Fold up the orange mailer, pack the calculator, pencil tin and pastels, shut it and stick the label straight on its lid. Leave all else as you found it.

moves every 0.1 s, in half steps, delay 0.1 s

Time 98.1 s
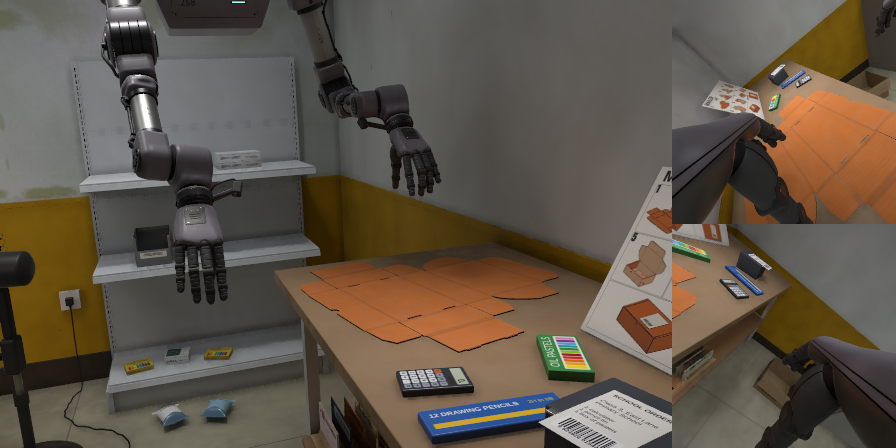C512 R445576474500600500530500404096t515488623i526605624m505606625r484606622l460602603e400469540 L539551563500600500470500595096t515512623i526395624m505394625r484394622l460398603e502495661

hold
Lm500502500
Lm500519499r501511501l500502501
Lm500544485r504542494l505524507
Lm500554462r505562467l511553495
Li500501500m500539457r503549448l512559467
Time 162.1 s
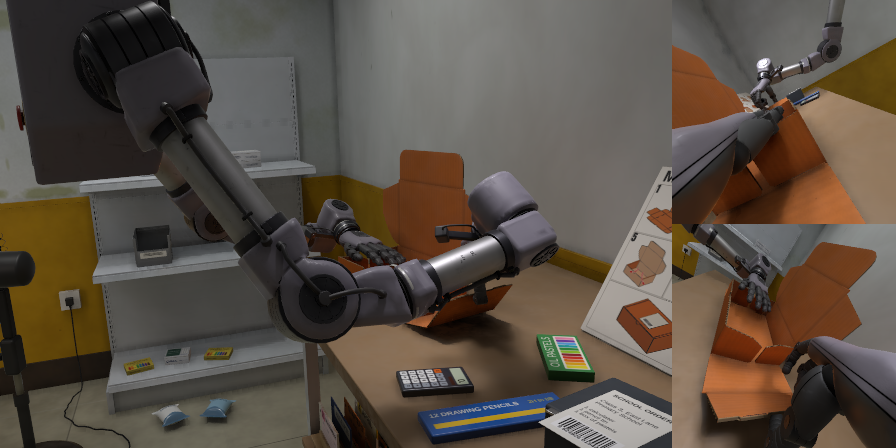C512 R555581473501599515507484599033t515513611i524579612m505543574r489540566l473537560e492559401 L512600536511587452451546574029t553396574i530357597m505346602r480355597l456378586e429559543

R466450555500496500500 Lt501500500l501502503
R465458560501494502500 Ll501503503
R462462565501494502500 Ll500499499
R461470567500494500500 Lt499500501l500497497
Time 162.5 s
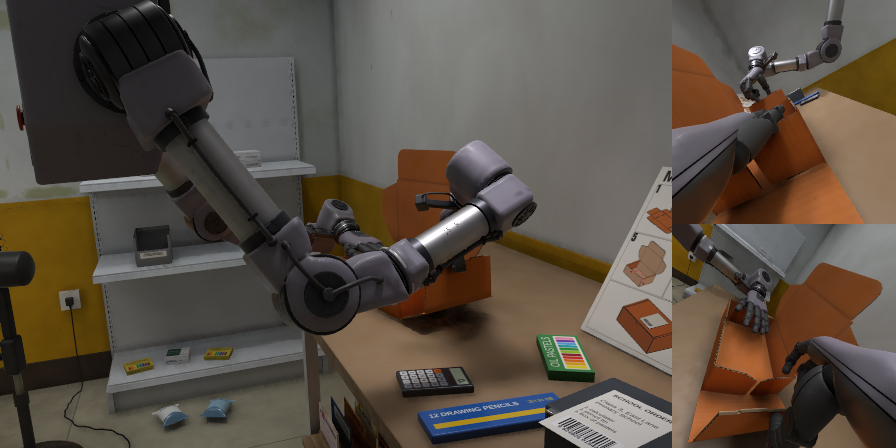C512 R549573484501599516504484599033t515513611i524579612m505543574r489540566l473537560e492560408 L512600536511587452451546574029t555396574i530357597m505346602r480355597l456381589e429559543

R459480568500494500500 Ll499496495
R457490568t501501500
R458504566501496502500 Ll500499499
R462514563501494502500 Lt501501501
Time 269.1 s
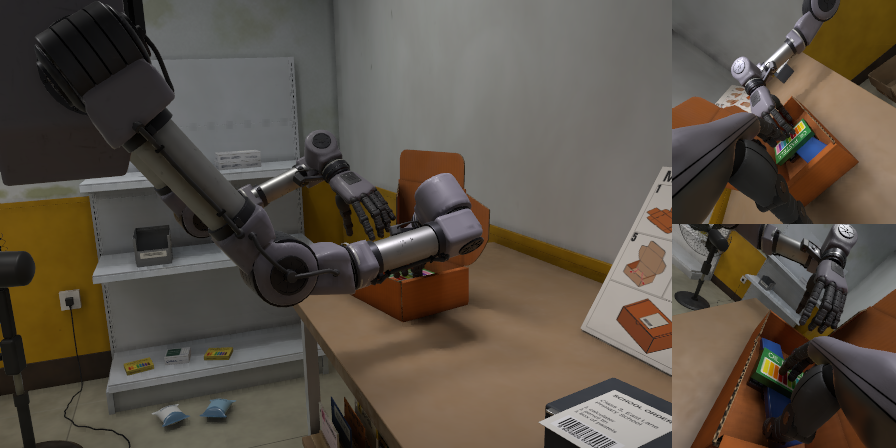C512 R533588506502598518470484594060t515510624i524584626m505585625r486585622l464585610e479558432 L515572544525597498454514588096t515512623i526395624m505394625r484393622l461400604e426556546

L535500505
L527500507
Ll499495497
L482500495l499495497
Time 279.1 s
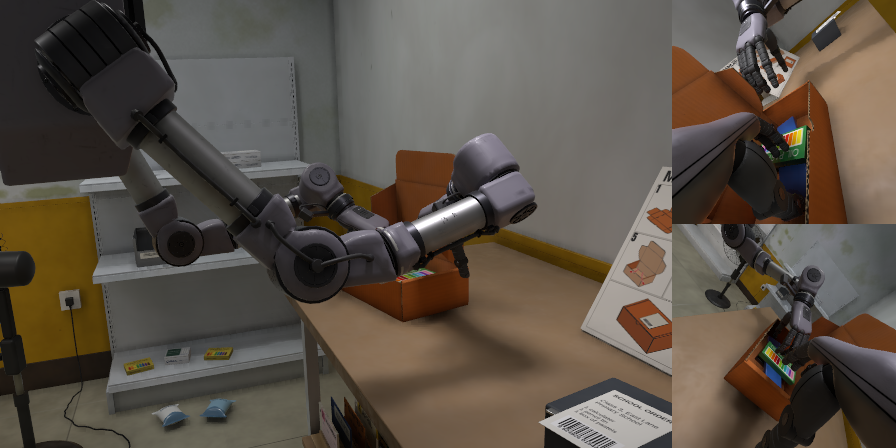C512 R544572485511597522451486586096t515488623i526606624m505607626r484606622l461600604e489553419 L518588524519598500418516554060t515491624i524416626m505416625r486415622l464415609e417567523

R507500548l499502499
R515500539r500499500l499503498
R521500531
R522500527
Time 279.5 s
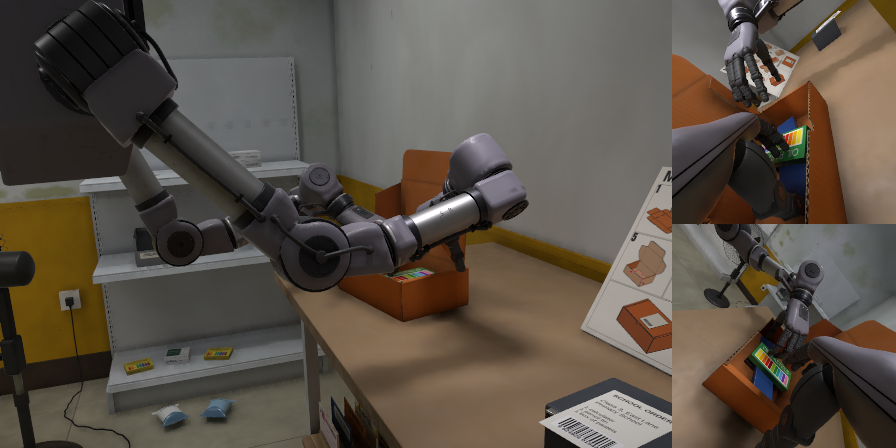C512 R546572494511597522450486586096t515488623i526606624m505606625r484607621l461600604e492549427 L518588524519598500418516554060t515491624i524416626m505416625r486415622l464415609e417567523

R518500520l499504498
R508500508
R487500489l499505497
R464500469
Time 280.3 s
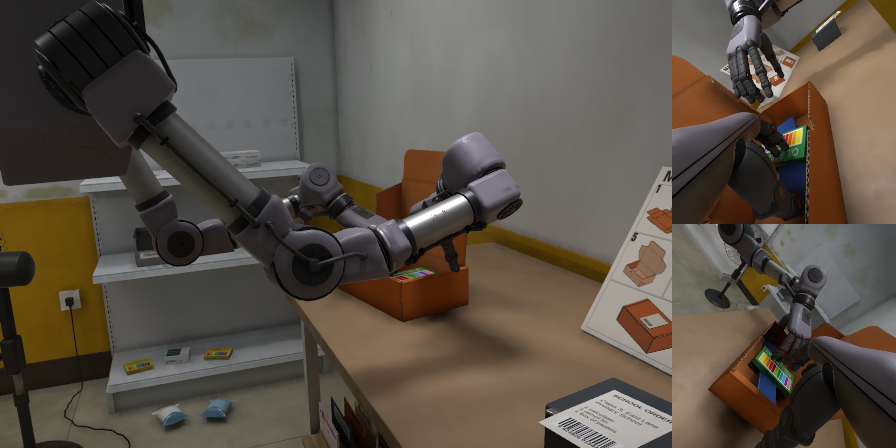C512 R539571487512597522451486586096t515488623i526606624m505606625r484606621l460603603e486556418 L518588525519598500418516554060t515491624i524415625m505416625r486415622l464415609e417567523

R460446447500522521500l500501500
R477424471507524525500
R493412490512524528500l500499501
R508414498512524528500
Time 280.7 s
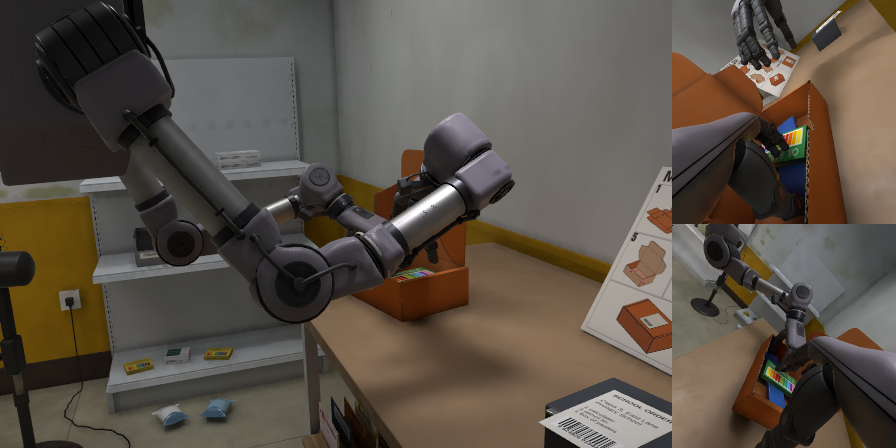C512 R532558478500597523468479592096t515488623i526606624m505606625r484606621l460602603e487555409 L518588525519598500418516554060t515491624i524415625m505416625r486415622l464415609e417567523

R528418505512524528500
R544424510514526527500
R564430520514526527500 Li500505500
R575442524513524523500
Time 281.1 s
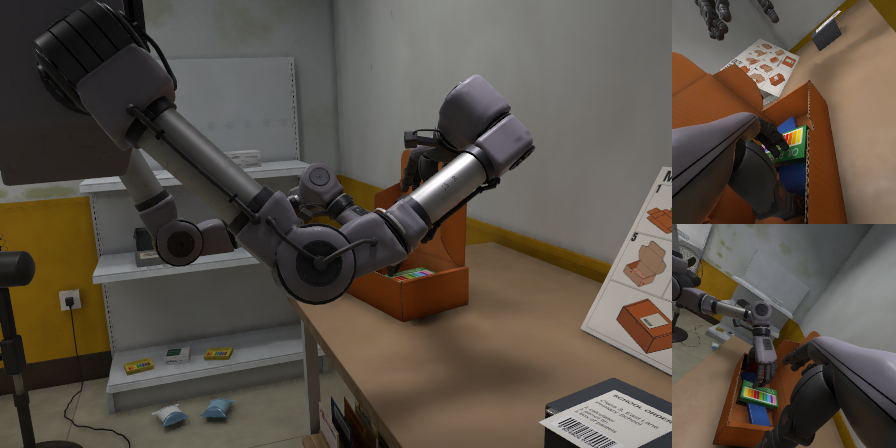C512 R538541480486593533491466593096t515488623i526606624m505606625r484606621l460602603e495547410 L518588524519598500418516554060t515491624i524415625m505416625r486415622l464415609e417567523

R572454526510520520500
R558470521508516514500
R540482516505510509500 Li500504501
R528490511504506505500
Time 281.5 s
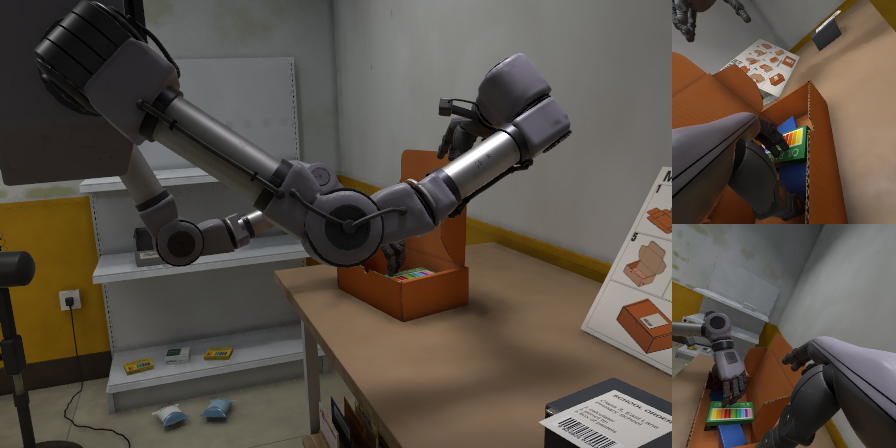C512 R552532485478588542508459591096t515488623i526606624m505606625r484606621l460602603e502539415 L518588524519598500418516554060t515491624i524416625m505416625r486415622l464415609e417567522

R514496506
hold
hold
hold
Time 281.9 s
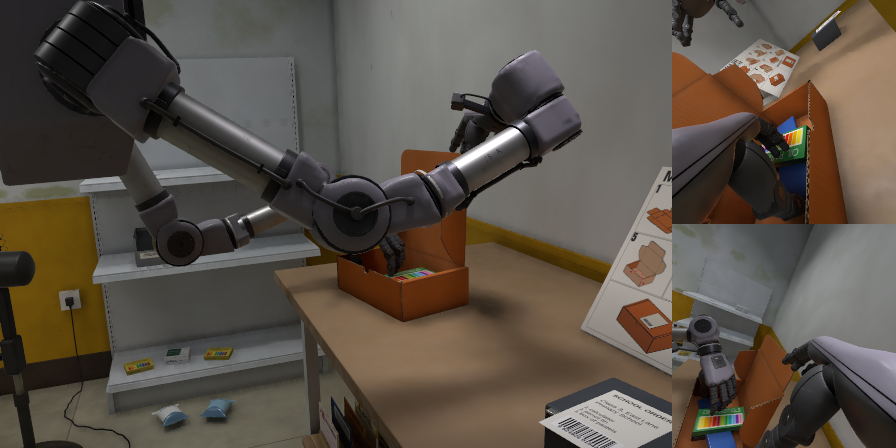C512 R555531486478588543510458590096t515488623i526606624m505606625r484606621l460602603e503537416 L518588524519598500418516554060t515491624i524416625m505416625r486415622l464415609e417567523

R498500499500502500500
hold
Li500505500
Rt512505502i501505498m500502500
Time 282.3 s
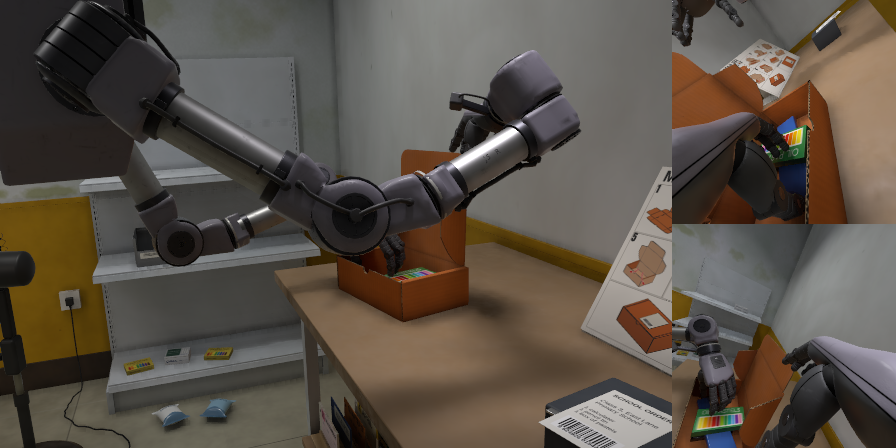C512 R555531486478588543511458590096t515488623i526606624m505606625r484606621l460602603e503538416 L518588524519598500418516554060t515491624i524416625m505416625r486415622l464415609e417567523

Rt544535499i502515493m500510498r499507498l500501499
Rt559565482i503529481m500523494r498516494l499506496
Rt541586462i503528479m500535485r497530483l498511492
Rt496583454i503523479m500530484l496516486
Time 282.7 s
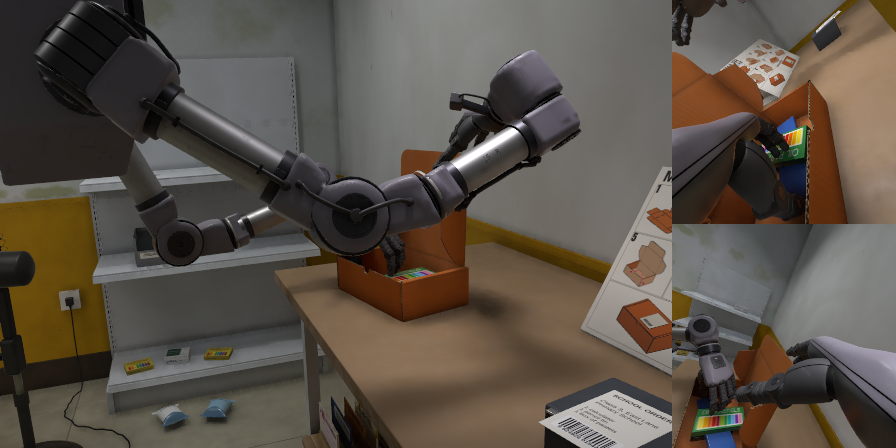C512 R555531486478588543511458590066t578550606i529631610m505632618r482625614l459608599e503538416 L518588524519598500418516554060t515491624i524416625m505416625r486415622l464415609e417567523

Ri501511488m500521484l497511490
R500502500m500510490r499509491
Rt490507497m500505495r499507493l499503497
R499502502i500501499l499504495
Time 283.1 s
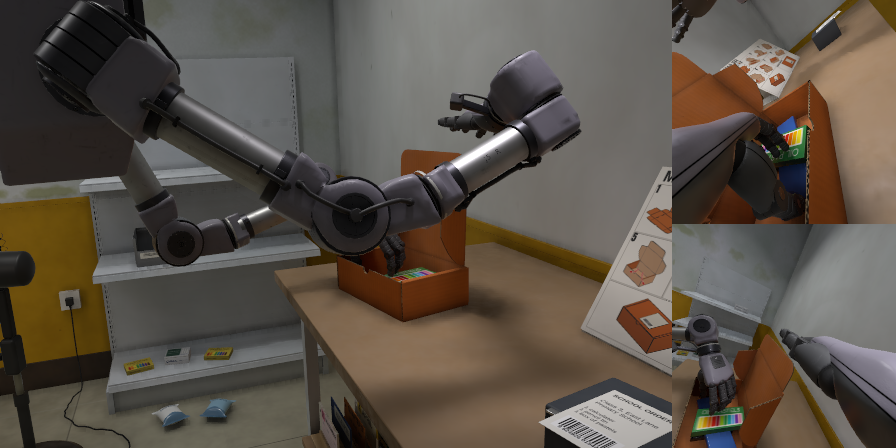C512 R555531486478588543511458590028t557603575i530640601m505653602r480643599l456620588e503538416 L518588524519598500418516554060t515491624i524416625m505416625r486415622l464415609e417567523

R492506517499500502500i500501499r500502498
R484510538497498505500t501500500i500501498l500501498 Li500505501
R477514560496498507500i500502498l500501498
R473518574494498510500t499500500i500503496
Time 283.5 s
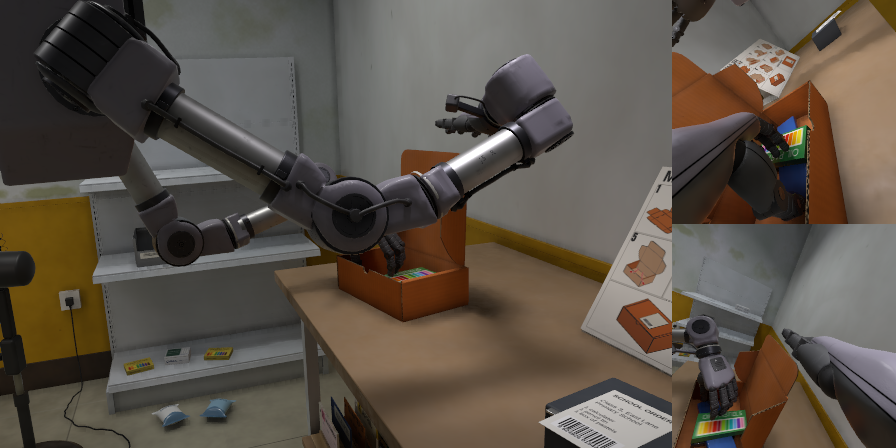C512 R552533494475588541512460591028t557604574i530640601m505654602r480644598l456621587e502538422 L518588524519598500418516554060t515491624i524416626m505416625r486415622l464415609e417567523

R473518574494500510500l500502498
R476516561496500507500
R478524531497500505500i500501499
R474536503500500500500i500501499l500501498
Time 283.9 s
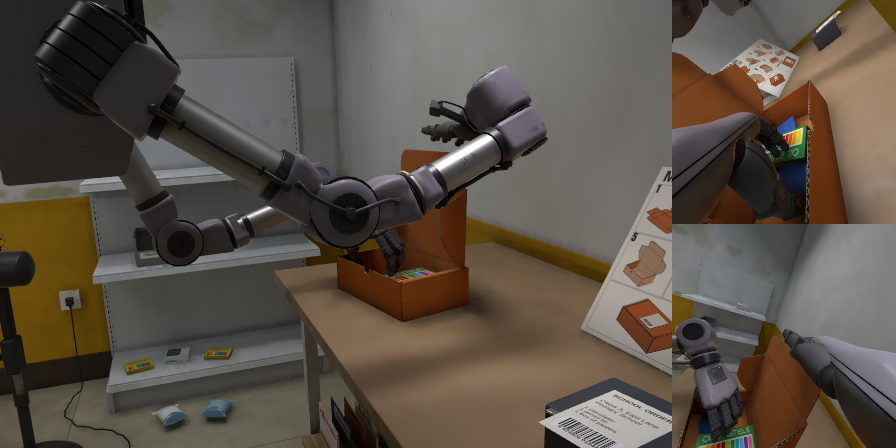C512 R547536506470587538513464592028t555604574i530641600m505654602r480644598l456623585e500539430 L518588525519598500418516554060t515491624i524416626m505416625r486415622l464415609e417567523

R463536479506500490500
R452526470512500478500i500501498 Li500504500
R455520473514500475500l500501499
R464518481513498480500
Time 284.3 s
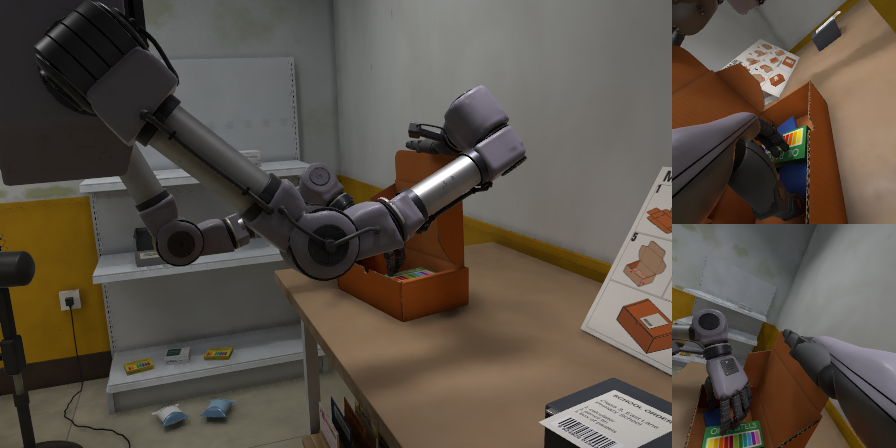C512 R539542501481588544509457590028t555604574i530640601m505654601r480644598l456621586e490551424 L518588524519598499418516554060t515491624i524416626m505416625r486415622l464415609e417567523

R471518485510498483500i500501499m500499501 Li500504500
R475518486510500483500i500501499l500501498
R480520489511500480500
R488522495512500478500i500502498 Li500504500
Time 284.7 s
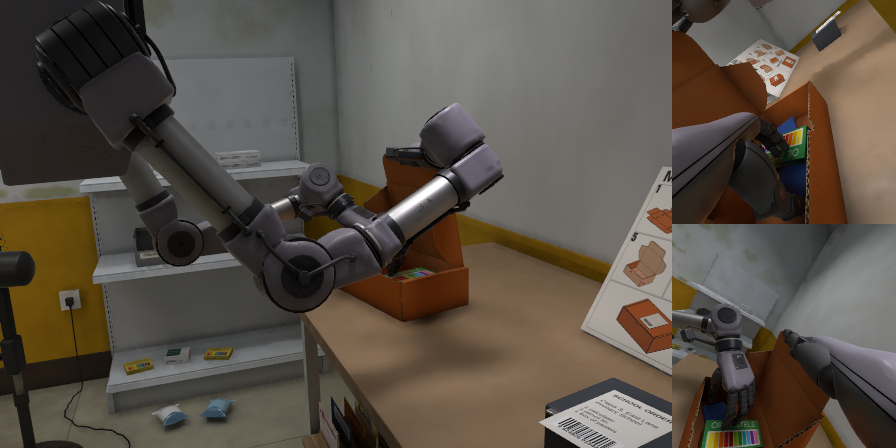C512 R534546499493586551502449586029t555604574i530641601m505654601r480644598l456622586e483558418 L518588524519598499418516554060t515491624i524416625m505416625r486415622l464415609e417567523

R505524503512500478500i500503496m500498502l500501499
R517524510511498480500
R525526514508498483500i500501499m500496504l500502498
R527532513505500482500i500500499m500496504l500502498
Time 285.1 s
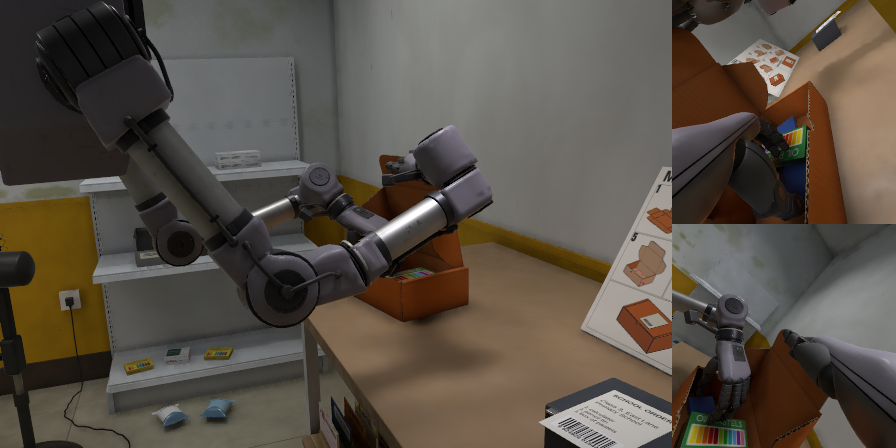C512 R538549501505581559493441581030t555604574i530641600m505657597r480646596l456622585e479560418 L518588524519598500418516554060t515491624i524416625m505416625r486415622l464415609e417567523

R518544505499502482500i500501499m500497505
R505554496491504482500i500501498m500495506r500498503
R498562492487506483500m500493510r500497505
R498566492485506483500i500502497m500490513r501495507
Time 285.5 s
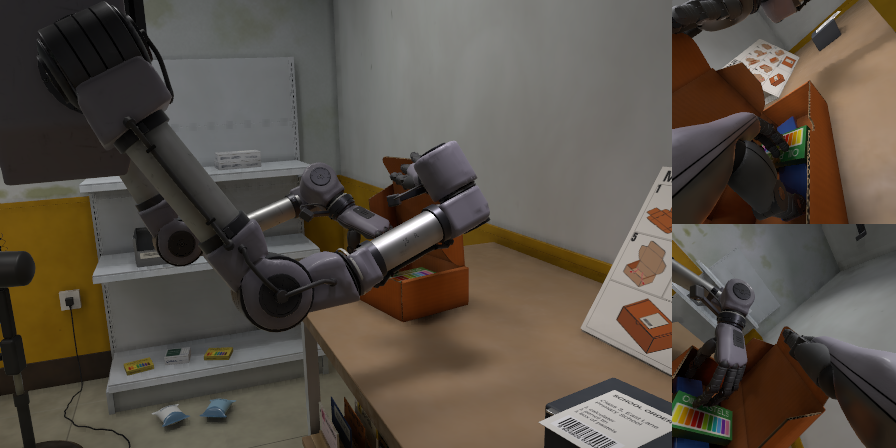C512 R541556501519579559485443581031t555604574i530641600m505659594r479649593l455624584e476562417 L518588524519598500418516554060t515491624i524416625m505416625r486415622l464415609e417567523

R502544493485508483500i500503497m500489513r501493508l500499501
R509524493483508484500m500489513r500496505
R512516492482508482500m500490511r500500501
R514514492485510483500i500501498m500490510r500502498
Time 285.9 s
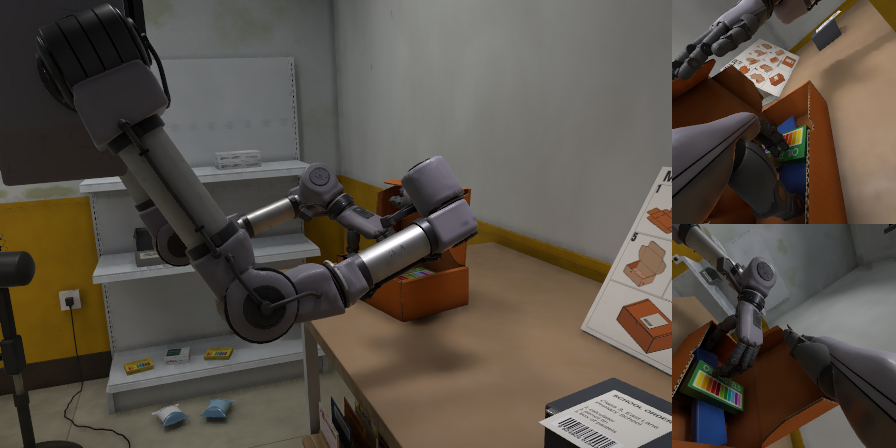C512 R542562499532580551482452586030t555604574i530644597m505654602r480644599l456623585e473564416 L518588525519598500418516554060t515491624i524415625m505416625r486415622l464415609e417567523

R507518490489510484500r500502497
R501520489496506485500i500499500
R498518492497504490500i500499501r500501498
Rr500502497 Li499505500
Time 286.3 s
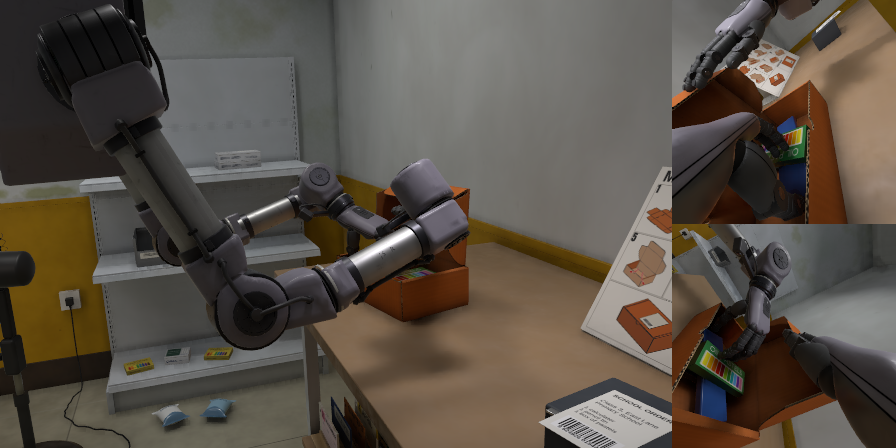C512 R543564498542577547481457588028t555604574i530643597m505651604r480643600l456623585e470565414 L518588525519598500418516554060t515491624i524415625m505416625r486415622l464415609e417567523

hold
Rm500494506r500503497 Li499506501
R499502498
R498480501499498513500m500495506r500503496 L496510501
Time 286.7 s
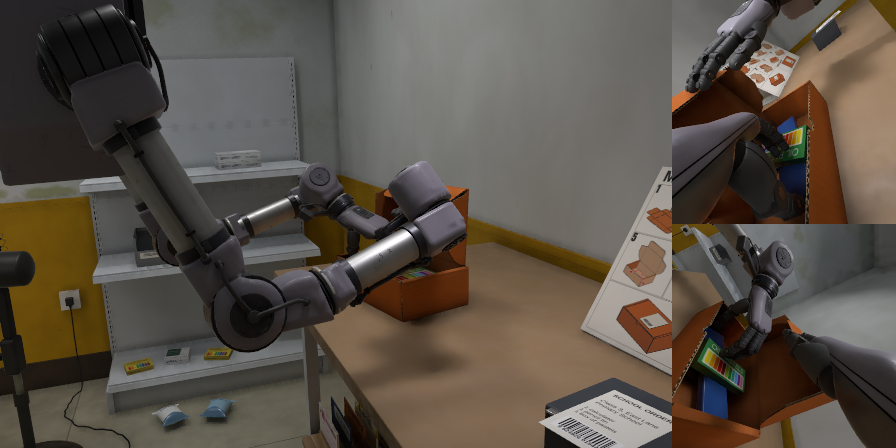C512 R543564498543577546481457588028t555604574i530643597m505651604r480644599l456623585e469566414 L518588525519598500418516554060t515491624i524416626m505416625r486415622l464415609e417567523

R495454505501496525500m500495505r500502497 L496500501
R497434511503492532500m500497503r500500499 L496476499
R496430516503492534500m500497503r500499501 L491450498t500502500i500503500m500498500r500498500l500498500
R501436525495496533500r500499501 L475430501502502501500t500506500i501492500m500494500r499494500
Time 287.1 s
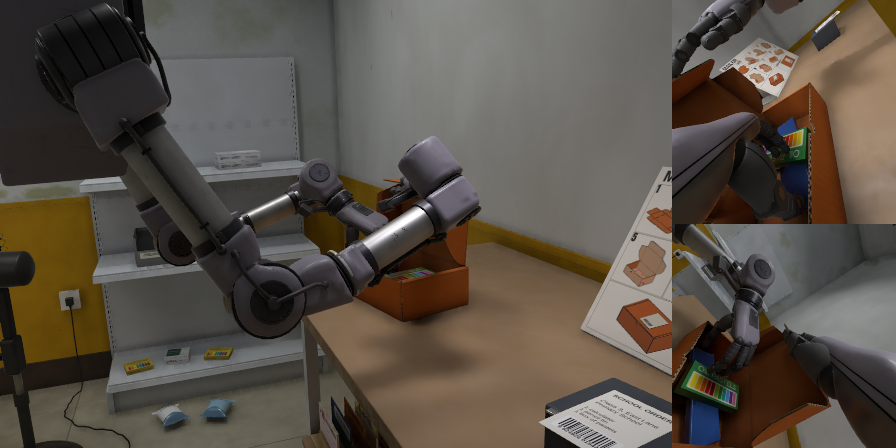C512 R541553500525583550486452587026t555604574i530643597m505647608r480645597l456623585e478561417 L517583524517598501417514554058t515491624i523420626m505415625r486415622l464414609e418567523

R508446535485502529500m500505495 L454428505501504502500t500509500i501487499m500491500r499491500l499496499
R512456542476506525500m500506493 L428452518499508504500t500511500i501486499m500490500r499490500l499494498
R515464548471508523500m500505494 L411476531498510507500t500511500i501488500m500490500r499490500l498492497
R518468549471508521500 L410488548498512507500t500510499i501489499m500489500r499490500l498492497
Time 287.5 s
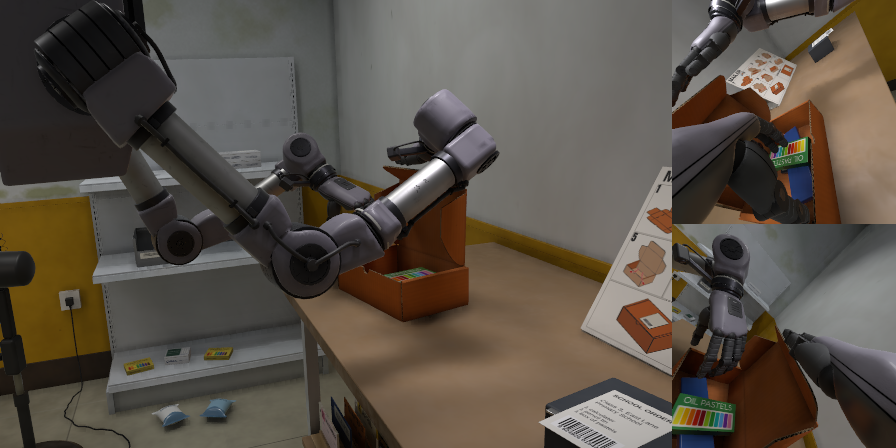C512 R543544507509593536497464593029t555604574i530643597m505652603r480644598l456623585e489551430 L504572527516599500420513558086t515504625i525403626m505403625r485403622l462407607e413568530

R520466550471508521500m500501499 L416488565498514509500t500508498i501492499m500491500r499491500l498493497
R523468552471508521500 L442486583498514509500i501495499m500494500l499494497
R523468552469508521500 L467486598498514509500l499496498
R522468550469508521500 L496486605498514507500
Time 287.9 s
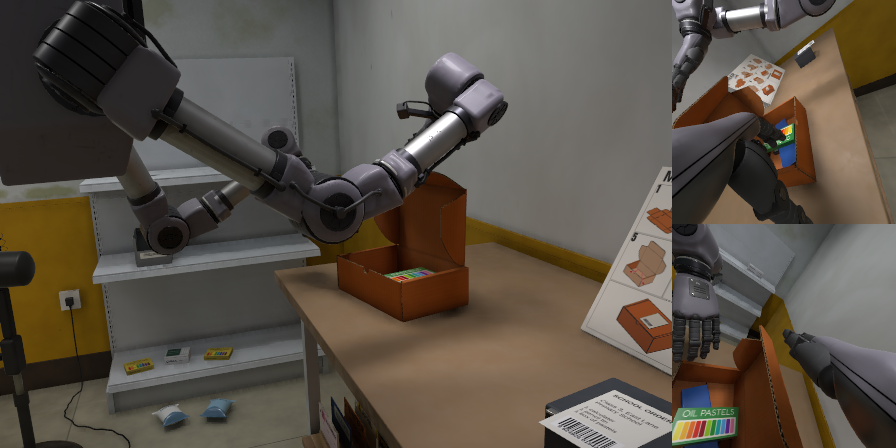C512 R547537517495599514507487599029t555604574i530643597m505653602r480644598l456623585e498534445 L491569544510599498425509566096t515512623i526395624m505394625r484394622l460399604e403563551

R520468548472508520500 L520488602498512507500
R518474541476508517500 L538490597500510506500
R513480532480506512500 L549490594500510506500
R510488520488504508500 L554492589501508504500
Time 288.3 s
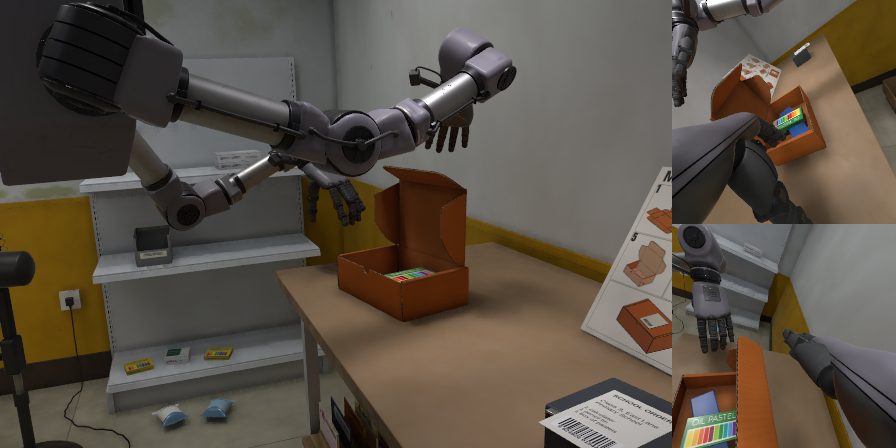C512 R550532525482598496512507599029t555604574i530643597m505653602r480644598l456623585e504513455 L497567565506600496431507572096t515512623i526395625m505394625r484394622l460398603e413553563

R506492513493502504500 L557494584501506504500
R502496508497502503500 L551494571501506502500
R501498504 L539494551502504501500
R500500500500500500500 L520500526
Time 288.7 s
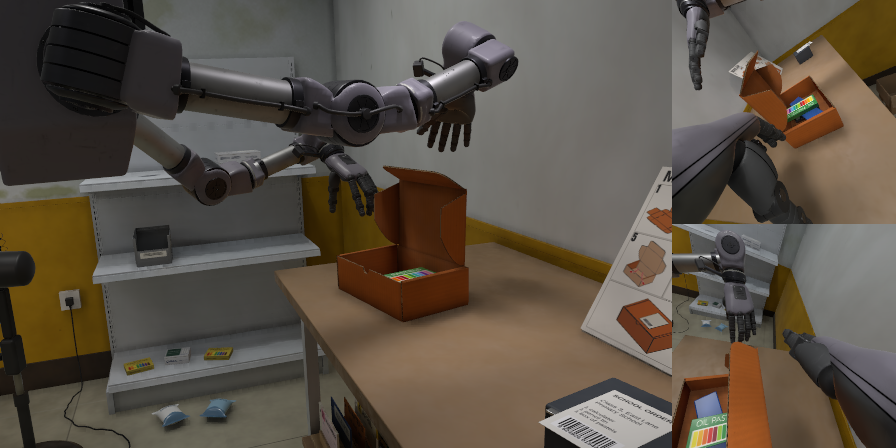C512 R551530527479598492514511599029t555604574i530643597m505653602r480644598l456623585e505506456 L508565580503600495434506575096t515512623i526395625m505394625r484394622l460398603e426541568

L508502506
L502502499
hold
hold
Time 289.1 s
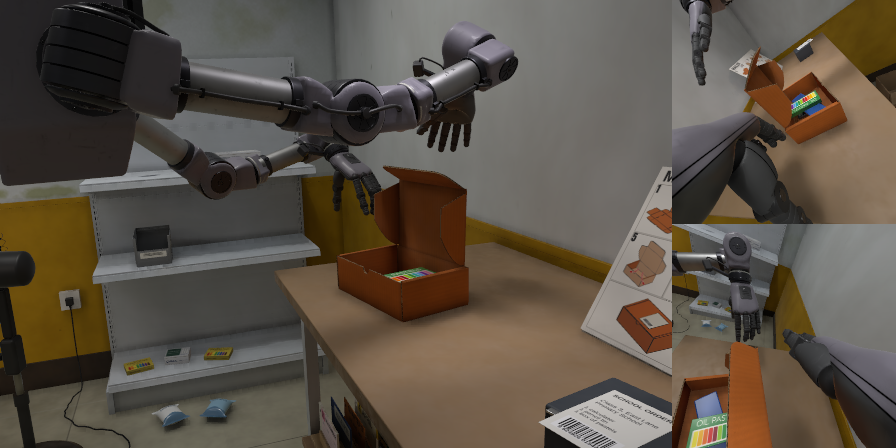C512 R551530527479598492513511599029t555604574i530643597m505653602r480644598l456623585e505506456 L509565581503600496434505575096t515512623i526395625m505394625r484394622l460398603e427540568

hold
Rt507495503i500497504m500499502
Rt522473517i498487513m500490509r500496504l500499501
Rt518444535i497478519m500474518r501487512l501495506
Rt487419545i497473520m500466519r503472520l502490511
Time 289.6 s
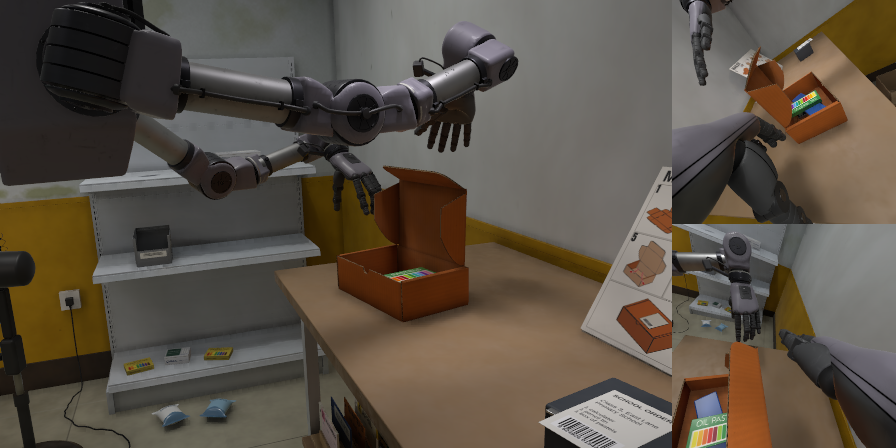C512 R551530527479598492513511599037t571588584i529634606m505646609r480642600l456622586e505506456 L509565581503600496434505575096t515512623i526395625m505394625r484394622l460398603e427540568

Rt442412532m500471512l504484515
Rt448441515i498485508m500482506r502478510l503488510
Rt465469500m500488502r501487505
Rt487488497l501495503
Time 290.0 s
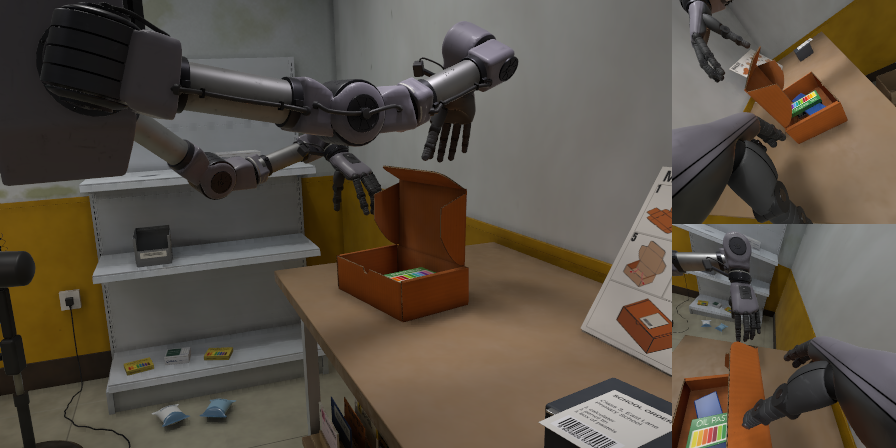C512 R551530527479598492513511599096t524495625i526609623m505611625r483611620l459606600e505506456 L509565581503600496434505575096t515512623i526395625m505394625r484394622l460398603e427540568

Rt493495499
hold
hold
Rl500499501
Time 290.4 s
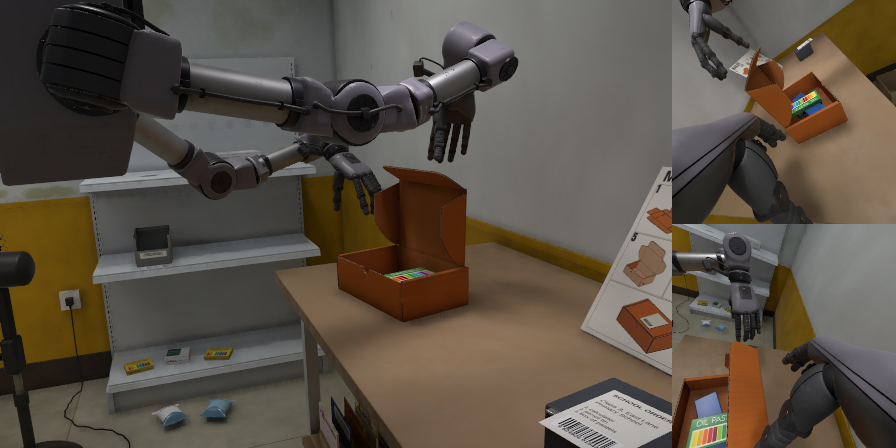C512 R551530527479598492513511599096t515488623i526606624m505606626r484606622l460602603e505506456 L509565581503600496434505575096t515512623i526395625m505394625r484394622l460398603e427540568

hold
Rl500500501
hold
hold
hold
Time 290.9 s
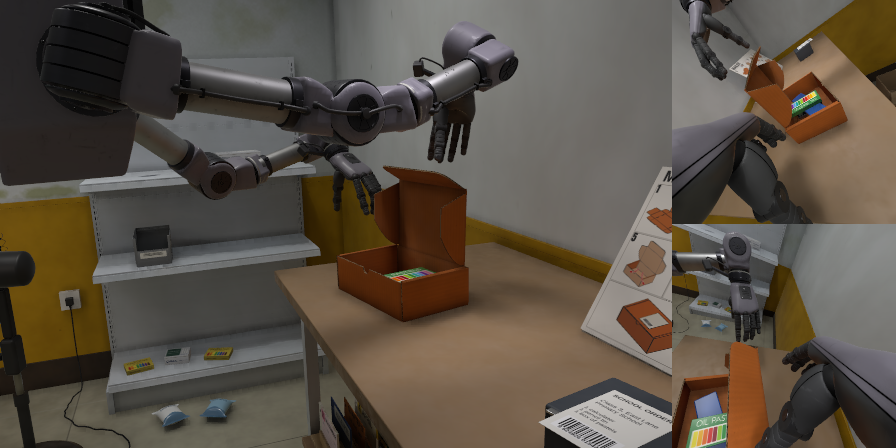C512 R551530527479598492513511599096t515488623i526606624m505606626r484606622l461601604e505506456 L509565581503600496434505575096t515512623i526395625m505394625r484394622l460398603e427540568

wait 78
R504510501
R507518502
R502524499
R490528494
R475536486
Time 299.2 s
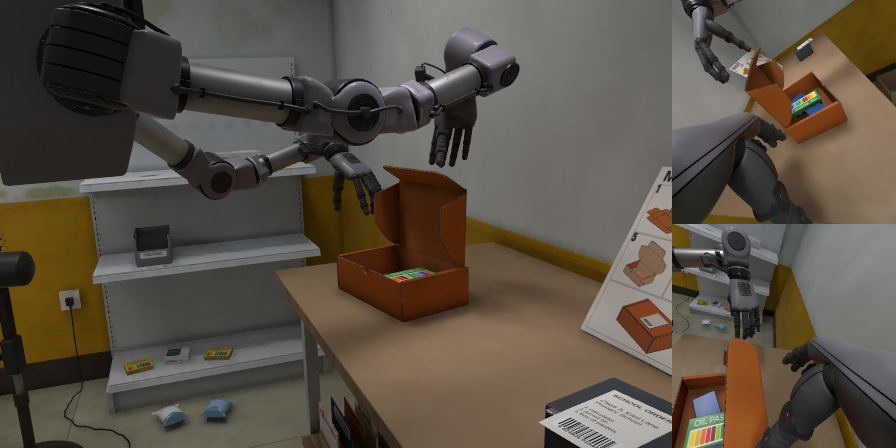C512 R552533527479598492513511599096t515488623i526606624m505606626r484606622l461601604e505507456 L509565581503600496434505575096t515512623i526395625m505394625r484394622l460398603e427540568

R466540483
R468538484492500502500
R471530487486498502500 L501500498
R468524484489498499500 L518502482
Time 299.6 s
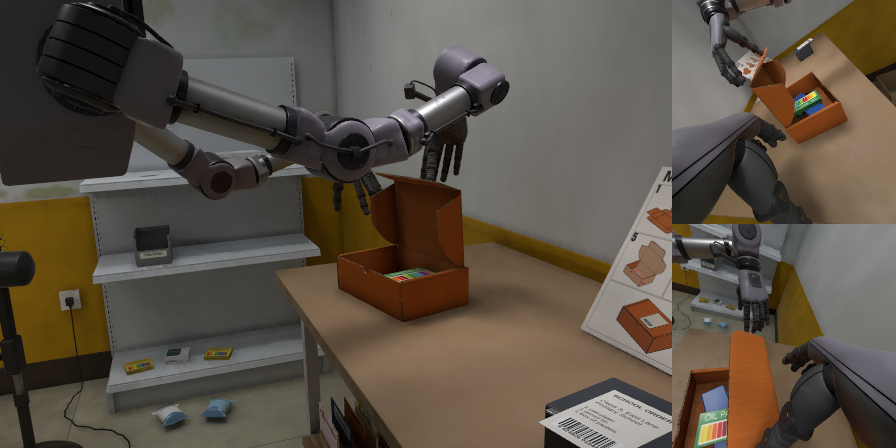C512 R545542524479597489513514598096t515487623i526606624m505606626r484606622l461601604e500521455 L508565581503600496434505575096t515512623i526395625m505394625r484394622l460398603e427540568

R459526478495500497500 L538506464
R450528470504502493500 L557510443
R448528469511502487500 L568510433
R447534467517504481500 L573510428
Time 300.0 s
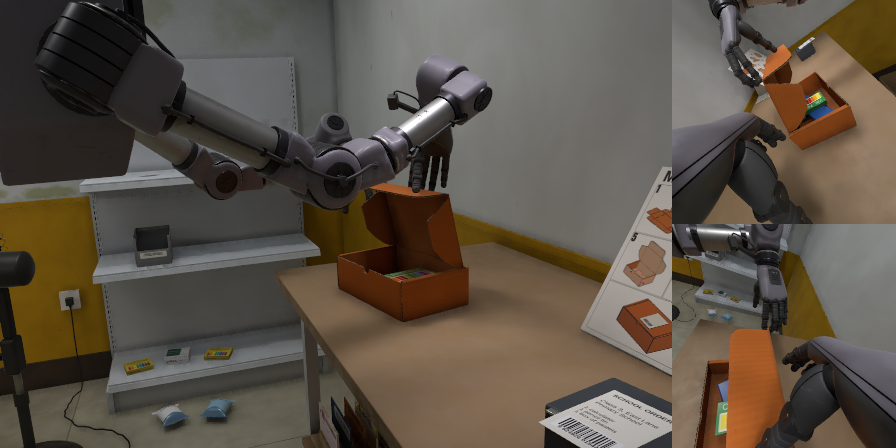C512 R537547519483598488514514598096t515487623i526606624m505606626r484606622l461601604e491537453 L518566572503600496434505575096t515512623i526395625m505394625r484394622l460398603e435539562

R447540467521504479500t501501500 L570516424500502500500
R449546467526502480500 L556530420
R452552468528500482500 L540540420
R459554472528500488500 L523540433
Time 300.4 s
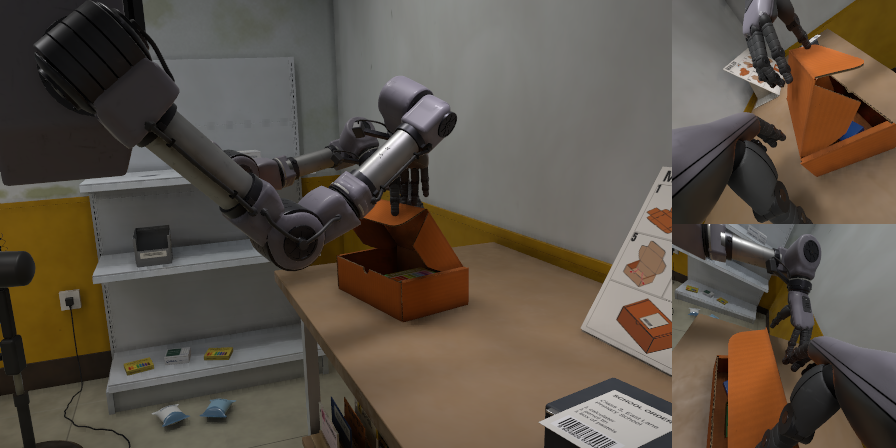C512 R528554514497600502517499598096t515487623i526606624m505606626r484606622l461601604e479552447 L530570558503600496435505575096t515512623i526395625m505394625r484394622l460398603e443538554

R467552478525498493500 L513534451
R485530490 L508528477
R495514497508498500500 L502526493
R501512504512490499500 L498522501
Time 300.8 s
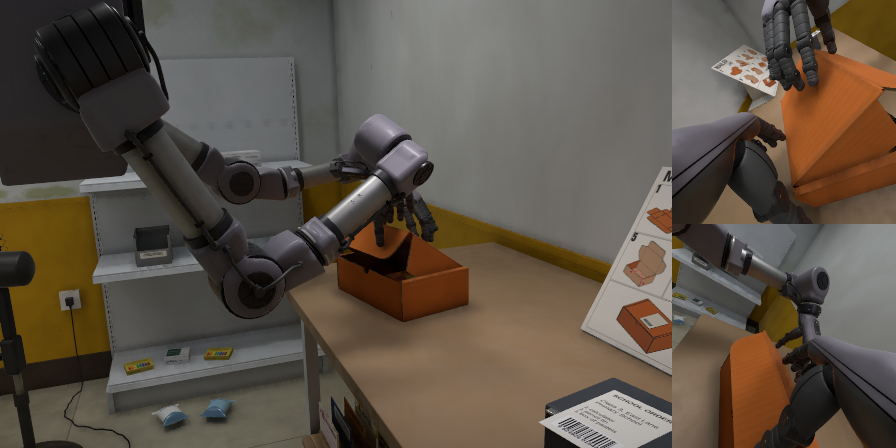C512 R521563509503598518516482597096t516488623i526606624m505606626r484606622l461601604e466563437 L534579547503600496434505575096t515512623i526395625m505394625r484394622l460398603e444541547

R503518503520482498500 L496520499
R507518502520480498500t499503500 L495518497
R509514502516480500500t499504501
R507512504513480501500t498505501
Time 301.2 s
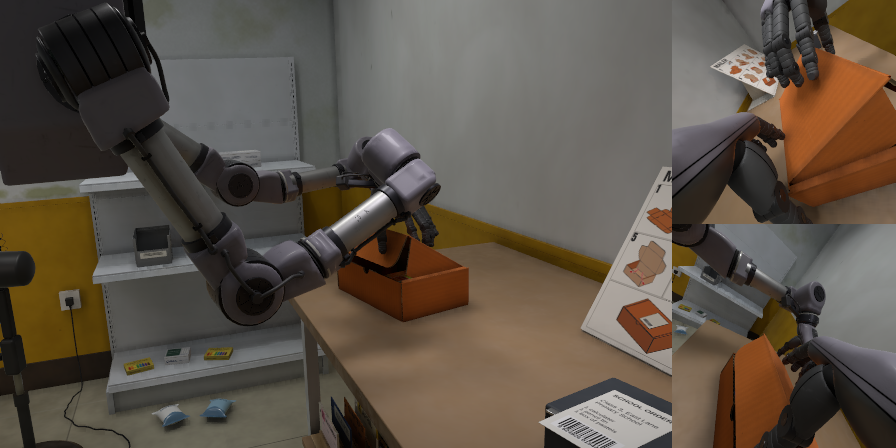C512 R522566511501596529505471595096t517486622i526606624m505606626r484606622l461601604e467564432 L534580547505600495434507575096t515512623i526393624m505394625r484394622l460398603e444542547

R505512505510480499500t498507502
R503508503508486498500 L495514497503500503500i500503501
Rt497506501
Rt496506501
